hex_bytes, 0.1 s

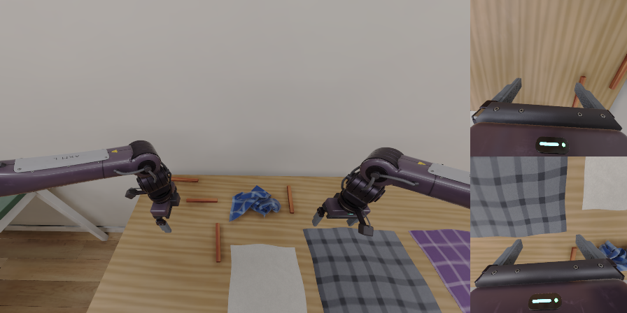R 333 586 264, 0 100 0, -100 0 0, 110. L -229 600 303, 0 100 0, -1 0 100, 110. Base. Head 0 45. Camera 1533, 0 71 70, 100 0 0

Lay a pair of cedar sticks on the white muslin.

7FB7FE8038008008000007FE805802800800800000843820800800800
